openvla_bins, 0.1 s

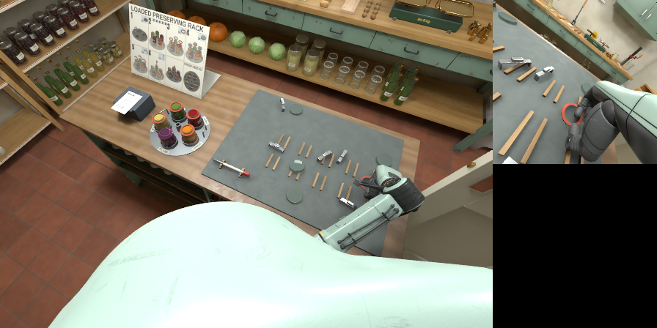R 448 89 839, 1 48 88, 53 -74 40, 6, tips 22 38 128, 24 74 130, 8 52 89, -13 49 79. Head -17 60. Camera 796, 0 -50 -87

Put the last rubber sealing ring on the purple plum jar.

128 130 131 128 128 128 7 128 128 128 128 128 128 128 128 128 128 128 128 128 128
